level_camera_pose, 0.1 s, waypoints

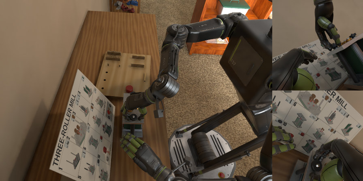R 26 681 461, 1 100 1, -99 0 14, 31, tips 15 24 124, 24 69 125, 6 71 125, -10 41 66, -22 39 59. L 30 732 357, -54 60 59, 48 80 -36, 96, tips 15 12 123, 21 -106 124, 4 -106 125, -13 -107 122, -28 -104 102. Base. Camera 839, 4 74 67, 100 -5 0
R506670365501600501401500514031t500500500i500500500m500500500r500500500l500500500 L507683339446560559548580464096t500500500i500500500m500500500r500500500l500500500 B500500500

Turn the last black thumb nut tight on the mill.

R506670365500600500411501454030t500502501i500498500m500497500r500500499l501500500 B500500499
